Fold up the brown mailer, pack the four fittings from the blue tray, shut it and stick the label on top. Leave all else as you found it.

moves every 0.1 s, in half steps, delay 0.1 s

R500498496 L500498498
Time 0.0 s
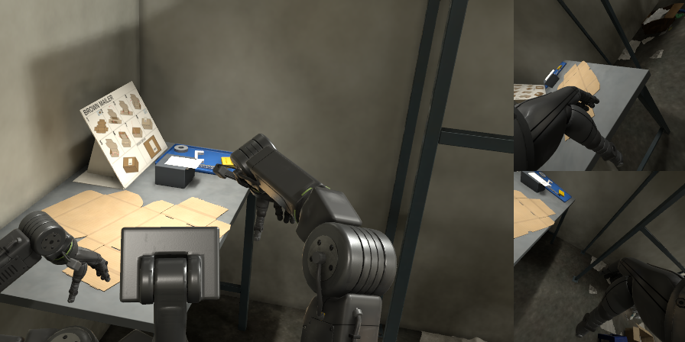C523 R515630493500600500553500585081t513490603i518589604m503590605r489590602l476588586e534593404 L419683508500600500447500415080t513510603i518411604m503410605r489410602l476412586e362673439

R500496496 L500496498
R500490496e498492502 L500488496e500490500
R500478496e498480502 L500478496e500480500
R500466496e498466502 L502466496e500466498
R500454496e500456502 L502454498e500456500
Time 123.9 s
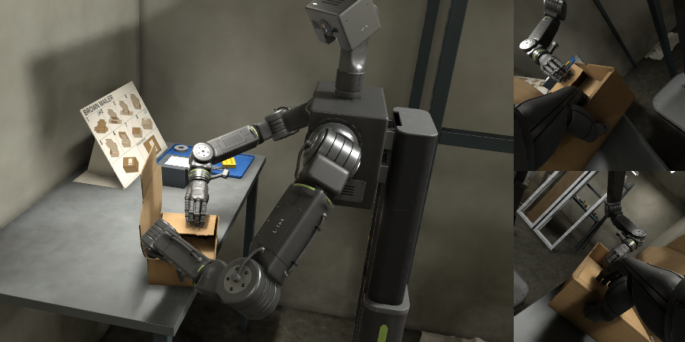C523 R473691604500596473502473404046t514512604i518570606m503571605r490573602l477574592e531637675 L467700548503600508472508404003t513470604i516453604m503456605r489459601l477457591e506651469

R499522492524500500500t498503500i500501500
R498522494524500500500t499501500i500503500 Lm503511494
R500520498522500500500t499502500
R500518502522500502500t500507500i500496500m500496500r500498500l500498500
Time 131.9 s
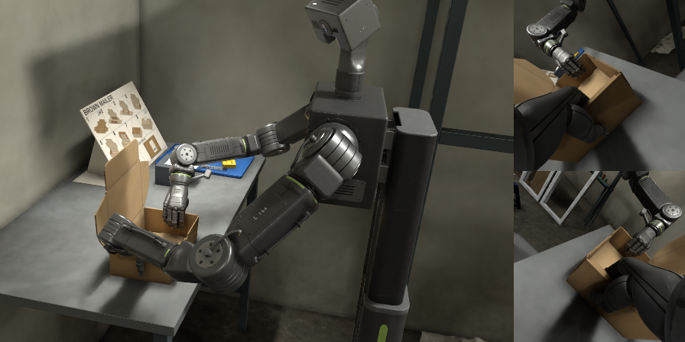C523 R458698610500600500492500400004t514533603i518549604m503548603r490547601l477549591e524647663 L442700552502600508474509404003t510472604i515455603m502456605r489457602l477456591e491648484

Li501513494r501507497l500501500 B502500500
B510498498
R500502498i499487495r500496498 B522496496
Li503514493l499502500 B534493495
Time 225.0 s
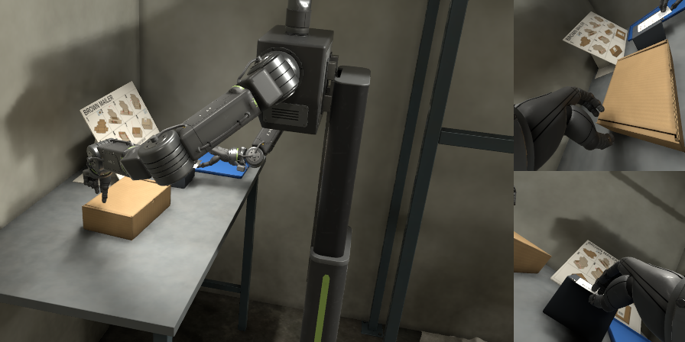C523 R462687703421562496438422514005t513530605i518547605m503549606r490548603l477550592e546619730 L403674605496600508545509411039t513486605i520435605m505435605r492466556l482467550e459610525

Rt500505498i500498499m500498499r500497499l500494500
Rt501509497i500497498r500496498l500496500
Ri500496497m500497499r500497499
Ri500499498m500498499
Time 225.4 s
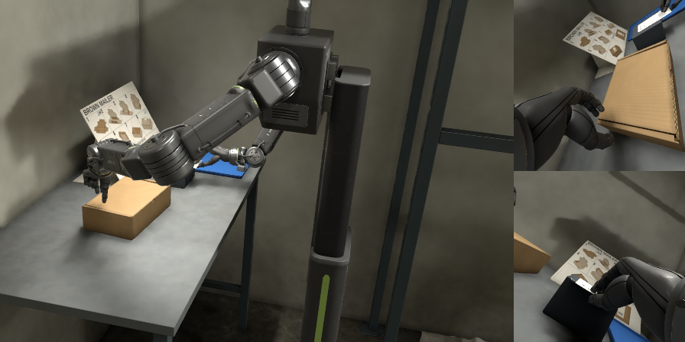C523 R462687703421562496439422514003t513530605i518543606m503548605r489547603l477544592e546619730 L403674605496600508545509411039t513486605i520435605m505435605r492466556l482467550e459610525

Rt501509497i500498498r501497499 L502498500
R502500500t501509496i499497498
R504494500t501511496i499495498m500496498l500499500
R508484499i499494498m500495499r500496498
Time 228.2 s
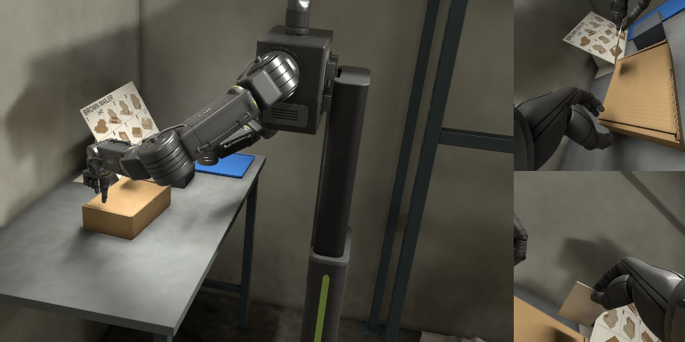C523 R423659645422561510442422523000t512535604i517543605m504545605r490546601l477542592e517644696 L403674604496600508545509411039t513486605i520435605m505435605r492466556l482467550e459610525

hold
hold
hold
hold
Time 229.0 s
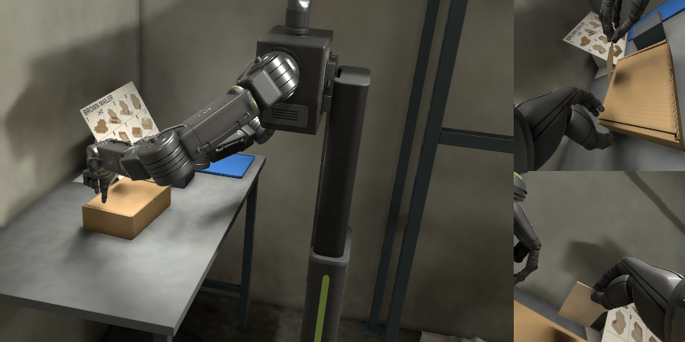C523 R419659639422562510442422524000t512535604i517543605m504545605r490546601l477542592e514645690 L403674604496600508545509411039t513486605i520435605m505435605r492466556l482467550e459610525

hold
hold
hold
R498520500 L501502538494518498500
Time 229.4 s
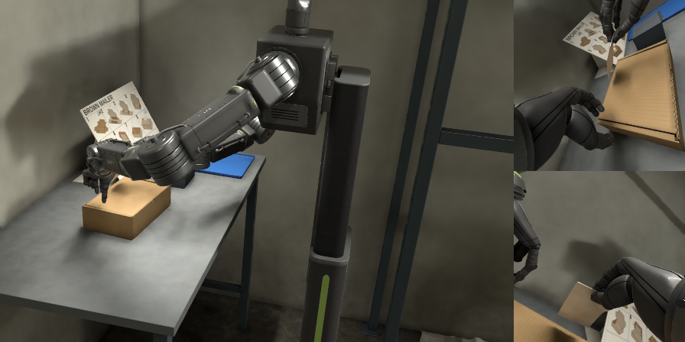C523 R419659639422562510442422524000t512535604i517543605m504545605r490546601l477542592e514645690 L403674604496600508545509411039t513486605i520435605m505435605r492466556l482467550e459610525

R496540498 L502506576490534497500
R506556496 L502508610486548495500
R521556493 L502508614486548497500
R535556491 L504504585490536497500
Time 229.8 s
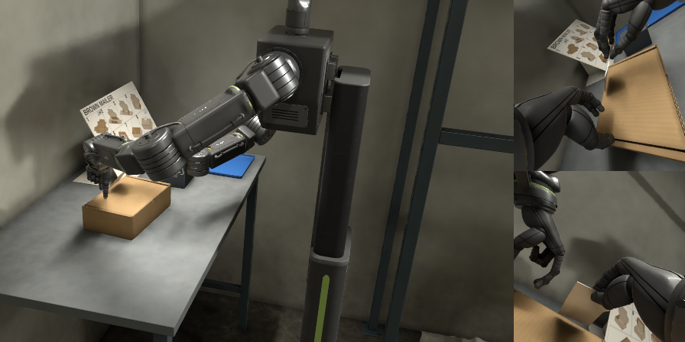C523 R419665639422561511442422524000t512535604i517543605m504545605r490546601l477542592e514645688 L403675616499600503528504404039t513486605i520435605m505435605r492466556l482467550e455612534

R541556487 L506500551
R539556487 L519502547e487498539
R535556487 L529504566
R527558490e520512471 L536512587
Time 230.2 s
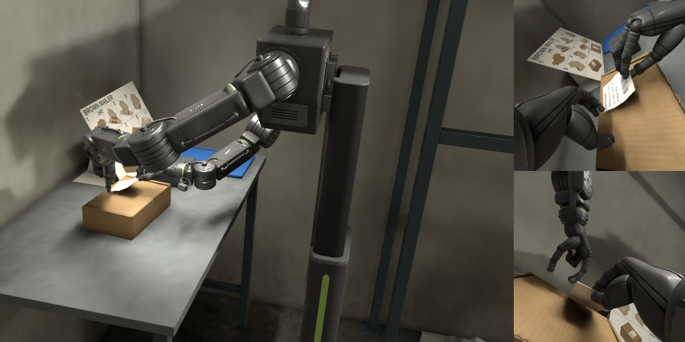C523 R425675637422561510442422524000t512535604i517543605m504545605r490546601l477542592e517647686 L404676626500600500516500401039t513486605i520435605m505435605r492466556l482467550e450613546

R518556495 L535522591
R512540499 L527534570
R508520501 L521540544
L513542519
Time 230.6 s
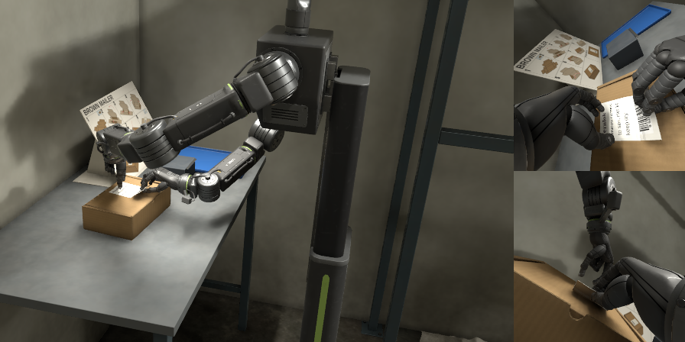C523 R428683636422561510442422524000t512535604i517543605m504545605r490546601l477542592e520649682 L409680640500600500516500401039t513486605i520435605m505435605r492466556l482467550e449614556

Rt502506498i500494498 L508536507
R500498498t501502500i500498500m500499500 L502524500
R500494500t500499500i500501500m500501500
R500492498i500502500m500502500r500502500l500501500
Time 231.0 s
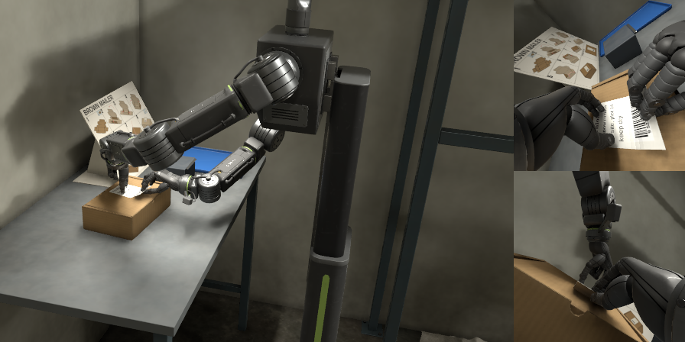C523 R428683636422561510442422524000t512533604i517543605m504544605r490546601l476543592e520649682 L410685642500600501516501401039t513487605i520435605m505436605r492466556l482467550e451617560

R502492498t501502499i500500499m500501500r500499500l500499500
R510492497t501501499i500501500r500501500l500501500 Lm500498501
R518492495t501499499i500503500m500503500r500503500l500503500
R529490490t501493499i500510500m500509500r500508500l501512500
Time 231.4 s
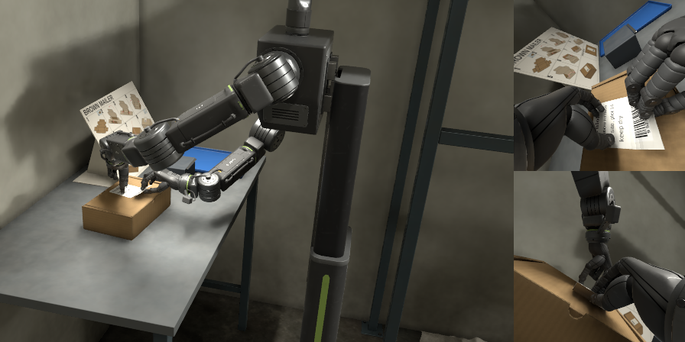C523 R428683636422562510442422524001t511531604i517544605m504546605r490547601l476543592e520649682 L410685642500600501516501401039t513487604i520435605m505436604r492466556l482467550e451617560

R541486487t501498499i500504500m500503500r500503500l501506500 Li500499501
R555482482t502493500i500507501m500506501r500507501l500507500e546508495 Lm500497502
R567476485500500498500i501504501r500504501l500506500e560508498 Lt498499500i500498501m500496502
R567472523505500492500t502490499i501509500m500509500r500509500l500509500 Lt497499500i499496500
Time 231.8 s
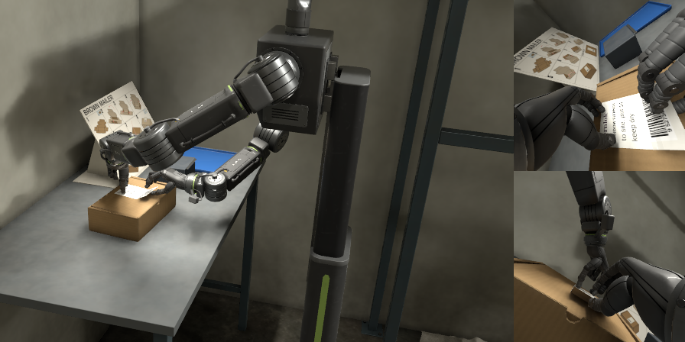C523 R434681634422562510442422524017t511523605i517552605m504553605r490554602l477552592e524649682 L410685642500600501516501401038t514488605i520437605m506436605r492466556l482467550e451617559

R561466571511502487500t502497499i501502500m500502500r500502500l500504500 L502508498i499496500
R550466610515500481500t501495499i500506500m500505500r500506500l500507500 L506496496t495498500m500501499
R535470631518500479500t500499500l500504500 L514484495t495498500
R518476638511500481500t499494501i500509500m500509500r500509500l500509500 L535480489t496499500i500498500
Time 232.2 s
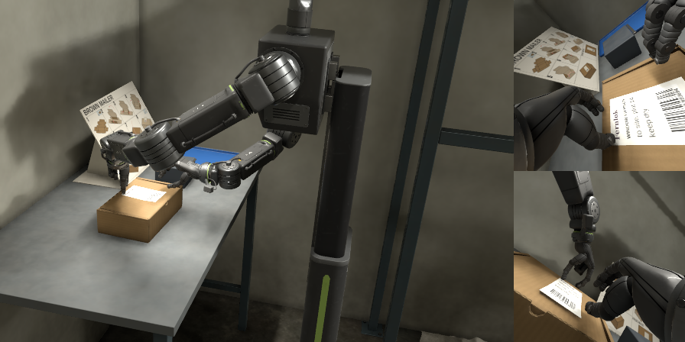C523 R444676645427567514436426520030t514516604i518558605m504559605r490560602l477561592e535648691 L411684641500600500516500401040t512487605i519434605m505433606r492466556l482467550e451617560

R508478637505502482500t499500501i500503500m500503500r500503500l500503500e524446608 L553482482t500500499i500501500
R500480636499504484500t499495500i500507500m500507500r500506500l500507499e514440605 L551504482t502501500
R494482636497504486500t500499500i500502500m500502500r500501500l500502499e507434599 L533522486
R488486639497504486500t500494500i500507500m500507500r500506500l500507500 L512524495
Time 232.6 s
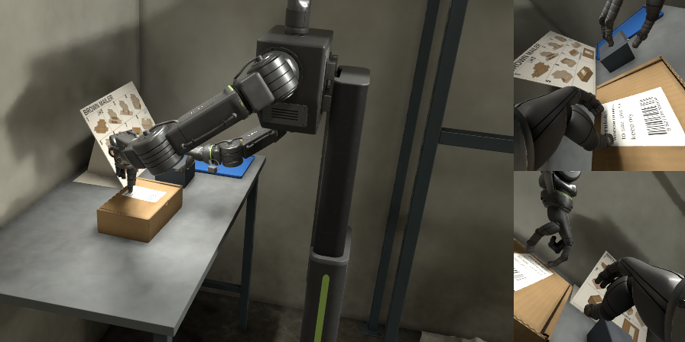C523 R445673668435574516428433518040t513513605i518566605m504566606r490567602l477568592e540640709 L418683639500600500516500401040t512487604i519434605m505434605r492466556l482467550e451617553

R486488635497502486500t500494500i500506500l501504500 L504514500
R489492597t500495500m500505500l501502500 L504494498i501500500
R494494552l500502500 L510482495
L533480488
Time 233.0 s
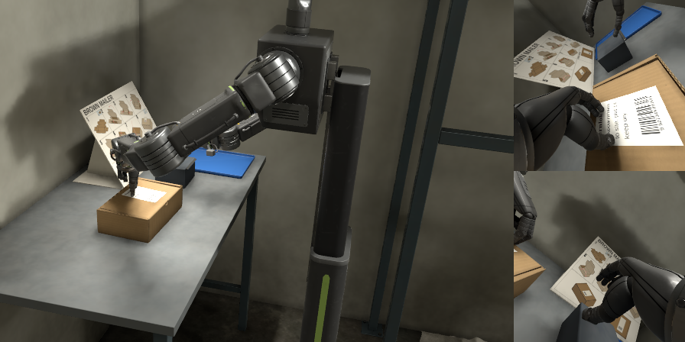C523 R443672688440579515424438520052t513507605i518572605m504572606r490572602l477572592e542628723 L418685639500600500516500401040t512487604i520435605m505435605r492466556l482467550e452618552

R502496500 L552484480
L550506480
Rl500501500 L531522488
L512524497
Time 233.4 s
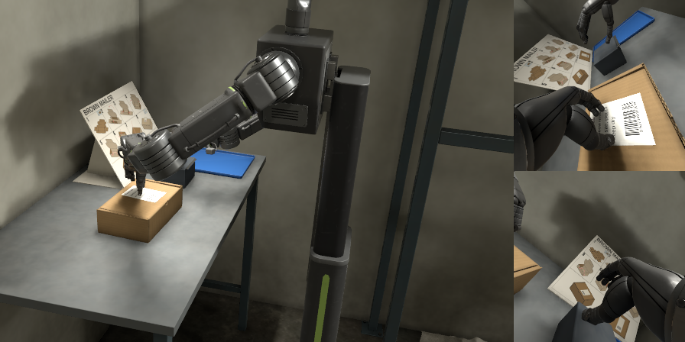C523 R443671689440579516424438520053t513507605i518572605m504572606r490572602l477575592e542627724 L425683636500600500516500401040t512487604i520435605m505434605r492466556l482467550e453618547

L502512500
L498478496e490484493
L493450485t500501500i500498500m500498501
L477440460502494502500
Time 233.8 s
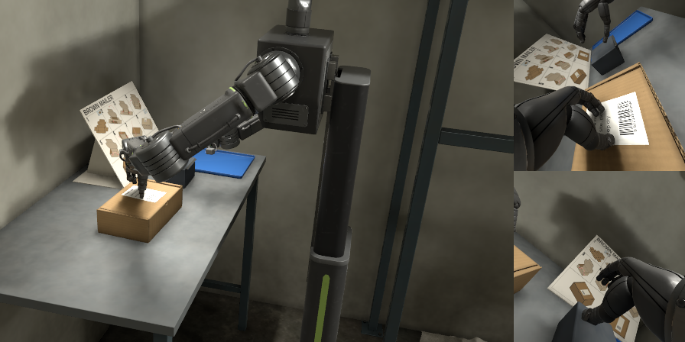C523 R443672689440579516424438520053t513506605i518572605m504572606r490572602l477575592e542627724 L425684636500600500516500401040t512487605i520435605m505435605r492466556l482467550e454619547

L457448431506486502500t500502500i500498500m500498500
L441466401510478503500
L428476384512474503500t500502500i500498500m500498500
L423482378512472505500t500502500m500498500
